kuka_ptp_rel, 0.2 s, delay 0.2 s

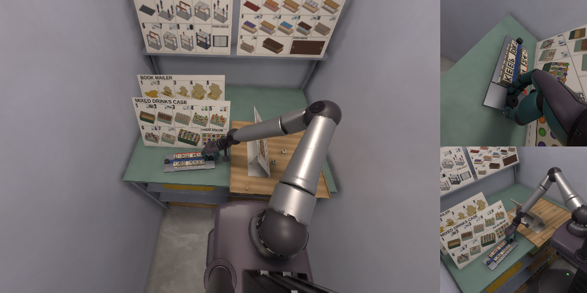R joints 25 75 51 105 -46 14 -47, 443 229 43, 0 2 -100, 7 100 2, 30, tips 16 24 124, 24 69 125, 6 69 125, -10 40 66, -22 39 59. Torso joints 821. Base. Head 3 57. Camera 13 156 843, 54 3 -84, 5 -100 0

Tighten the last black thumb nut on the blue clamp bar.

PTP_REL {A1 -0.03, A2 -0.09, A3 0.01, A4 -0.08, A5 0.29, A6 0.08, A7 -0.21}
GRIP(7.4)
SET_thumb({thumb_x 0.7, thumb_y 3.8, thumb_z -2.1})
SET_index({index_x -1.2, index_y -5.6, index_z -1.5})
SET_middle({middle_x -0.4, middle_y -3.0, middle_z -2.3})
SET_ring({ring_x 0.0, ring_y 0.5, ring_z -1.0})
SET_little({little_x 0.4, little_y 0.5, little_z -1.0})
